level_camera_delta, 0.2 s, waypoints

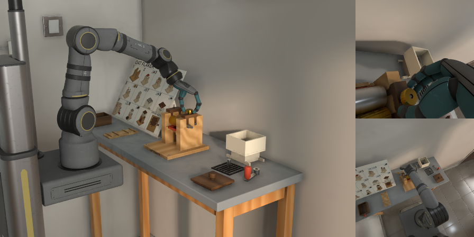R 40 447 1651, -1 100 -1, 95 1 -30, 29, tips 12 19 104, 20 60 105, 6 60 105. Base. Camera 610, 0 28 96, 100 1 0

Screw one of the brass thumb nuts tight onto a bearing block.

R500499500501443500501t500500500i500499500m500499500 B500500500
